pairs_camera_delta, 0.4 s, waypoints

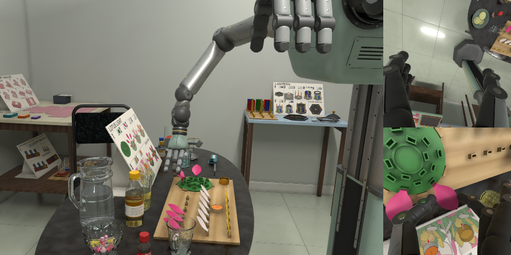R -59 175 1289, -7 99 -15, -15 -15 -98, 37, tips 0 -29 145, 23 93 137, 0 25 146, -23 92 138. L 106 -110 413, -3 97 22, -13 -22 97, 126, tips 0 76 145, 23 -74 147, 0 -74 147, -23 -74 147. Base. Camera 530, 3 -97 -22

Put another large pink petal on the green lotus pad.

R: position x=+2 y=+5 z=+2 rotation rx=+0.2 ry=-0.2 rz=+0.9 grip=-15 thumb thumb_x=+0 thumb_y=+2 thumb_z=+0 index index_x=+0 index_y=+0 index_z=+0 middle middle_x=+0 middle_y=-3 middle_z=+0 ring ring_x=+0 ring_y=+5 ring_z=-4 | L: position x=+0 y=+0 z=+0 rotation rx=+0.0 ry=+0.0 rz=+0.1 | base forward=+0 left=+0 turn_left=+0.0
